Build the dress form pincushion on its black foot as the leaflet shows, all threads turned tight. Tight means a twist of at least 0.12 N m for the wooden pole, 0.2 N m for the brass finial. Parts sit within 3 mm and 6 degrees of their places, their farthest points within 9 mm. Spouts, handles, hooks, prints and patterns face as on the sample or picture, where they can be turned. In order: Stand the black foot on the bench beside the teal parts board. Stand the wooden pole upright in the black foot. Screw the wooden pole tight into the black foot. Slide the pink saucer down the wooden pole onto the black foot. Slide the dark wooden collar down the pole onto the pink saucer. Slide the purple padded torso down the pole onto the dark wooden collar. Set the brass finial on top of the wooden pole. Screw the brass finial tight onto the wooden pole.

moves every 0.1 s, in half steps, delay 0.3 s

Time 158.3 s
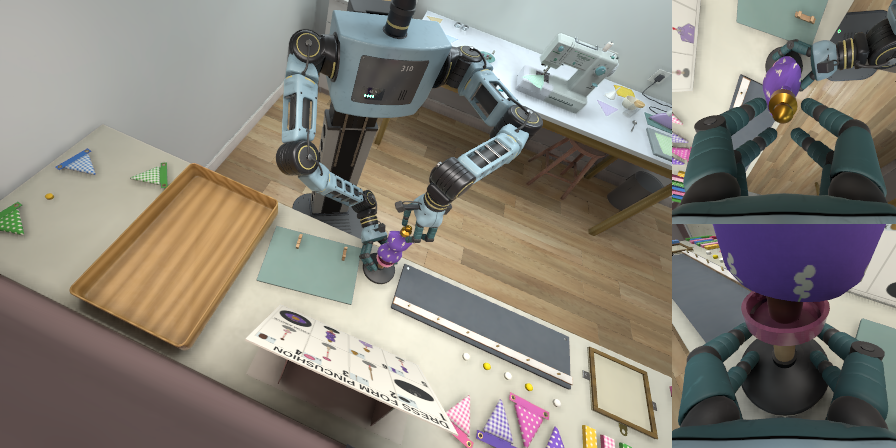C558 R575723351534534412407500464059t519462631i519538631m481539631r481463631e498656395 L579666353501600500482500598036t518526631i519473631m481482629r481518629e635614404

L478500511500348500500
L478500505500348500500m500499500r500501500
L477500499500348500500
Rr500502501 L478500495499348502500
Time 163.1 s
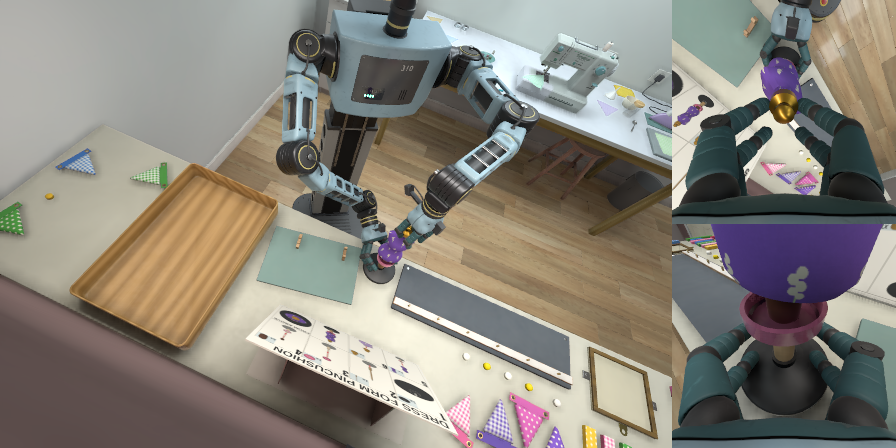C558 R575723352534534412407500464059t519462631i519538631m481538631r481462632e498655395 L577666347500600500587500550026t518520631i519478631m481479631r481520631e630611403

L490500497500574500500t500488497i500516495m500512495r500488495
L484500497500606500500t500487495i500520492m500516493r500484493
Rm500493499 L480500499501630498500m500512495
Rr500505499 L477500502501642498500t500487496i500521492m500508497r500492497
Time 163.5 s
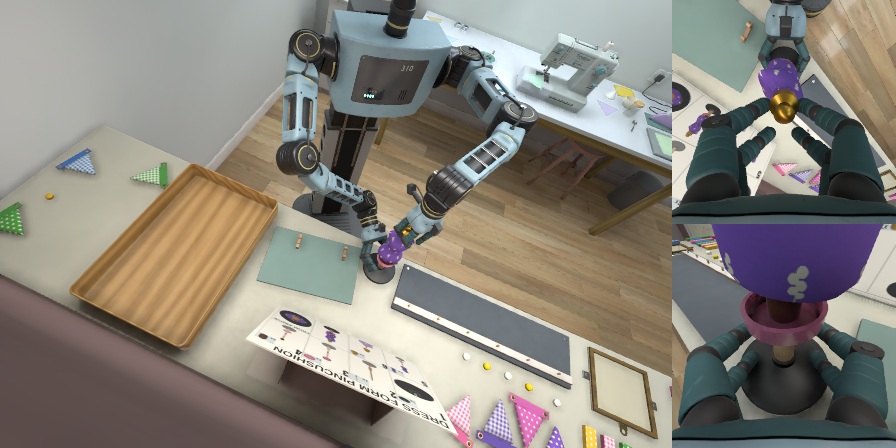C558 R575723351534534412407500464059t519462631i519538631m481538631r481462632e498655395 L577666347500600500594500535024t518520631i519480631m481484630r481515630e629611402

L479500506501646498500m500506498
L481500513500648500500
Rr500506500 L484500516500648500500
Rm500494500 L488500518500648500500
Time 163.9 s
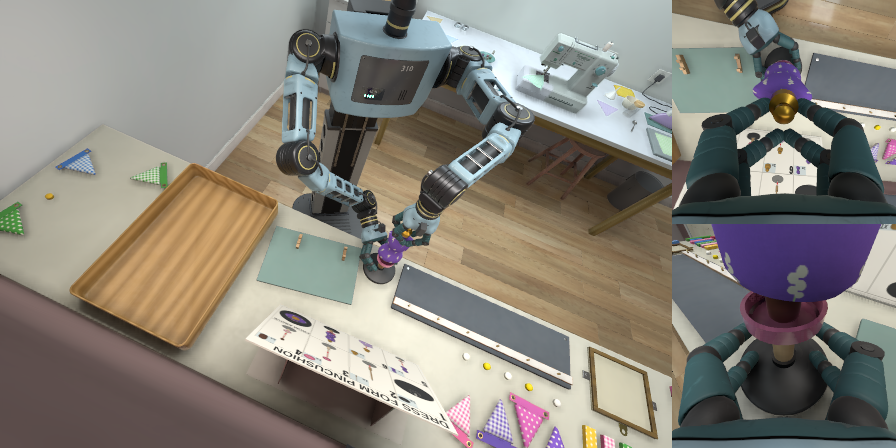C558 R575723351534534412407500464059t519462631i519538631m481537631r481462631e498655395 L573667347501600500595499467022t519518630i519480631m481494626r481506627e627612402

L493500521501648498500
Rr500507500 L498500522501648498500
L502500523501648498500
L508500522501646498500
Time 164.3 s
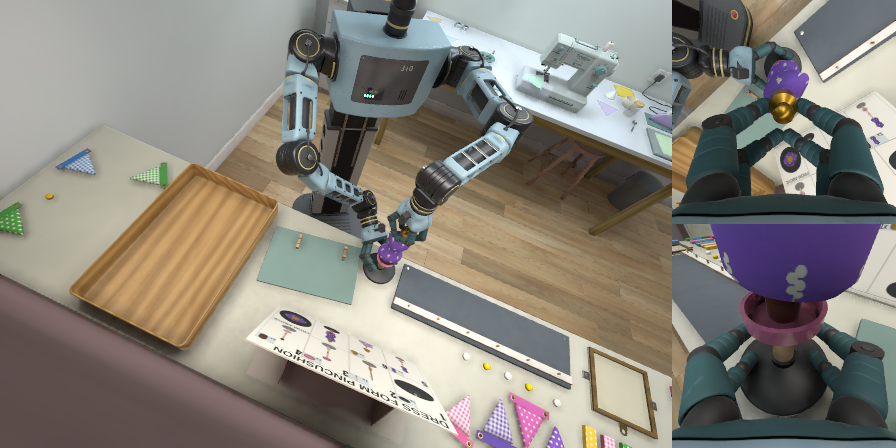C558 R575723351534534412407500464059t519462631i519538631m481537631r481462631e498655395 L571666349500600499541499409022t519518631i519480631m481494627r481506627e626612402

Rm500494501 L513500519503646500500
R499518502 L517500517503648500500
Rr500507500 L521500512502648501500
L524500509500648500500
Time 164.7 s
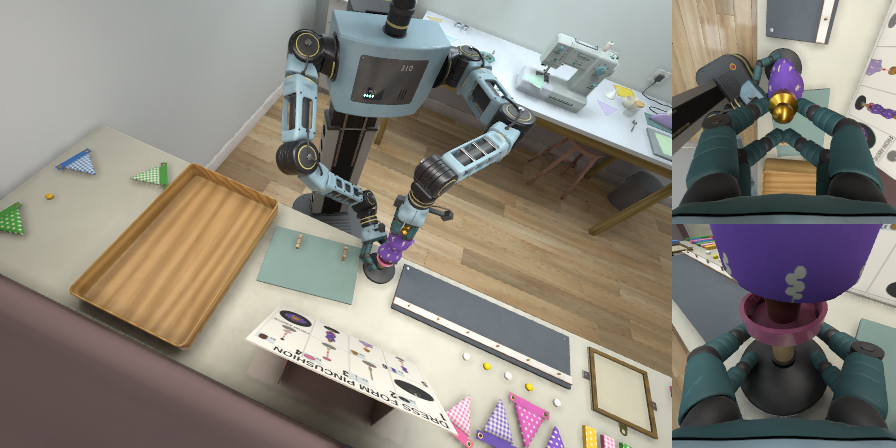C558 R575723352534534412407500464059t519462631i519538631m481537631r481462631e498656395 L570667353501600500462500408022t518518631i519480631m481494627r481506627e628613402

L527500504500646500500
L527500499500646500500
L528500494500646500500
L526500490500648500500
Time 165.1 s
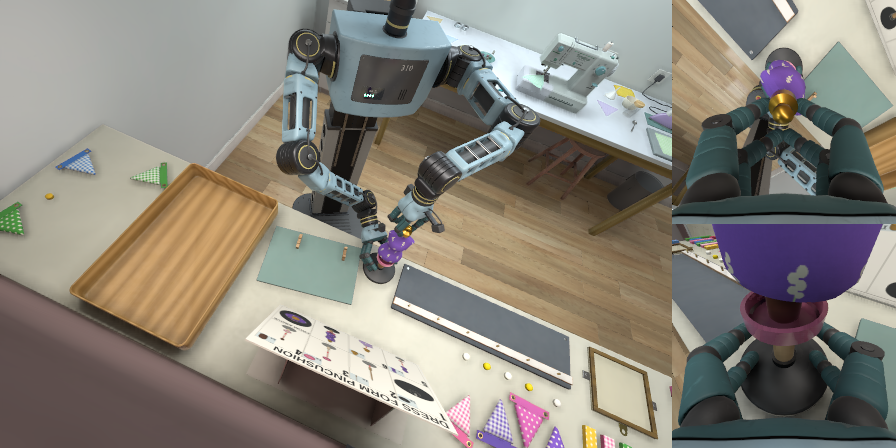C558 R575723352533534412407500464059t519462631i519538631m481538631r481462631e498656395 L573667356500600500407500464022t518518631i519480631m481494627r481506627e632613403

Rm500493500 L526500485500648500500
L521500481501648498500
Rm500493499 L516500477501646498500
L513500475500646500500
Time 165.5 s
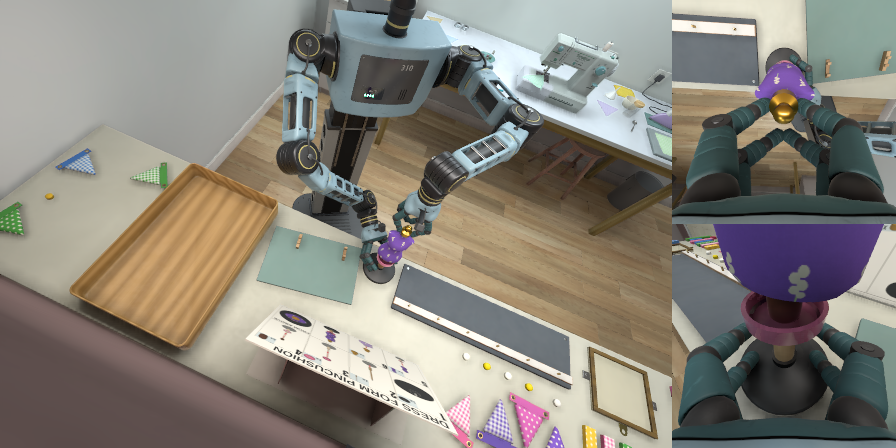C558 R575723352534534412407500464059t519462631i519538631m481538632r481462631e498656395 L576667356500600500406500534022t518518631i519480631m481494627r481506627e636614404

Rr500507501 L509500474500646500500
L504500473500648500500
L499500473500648500500
L493500474500642500500
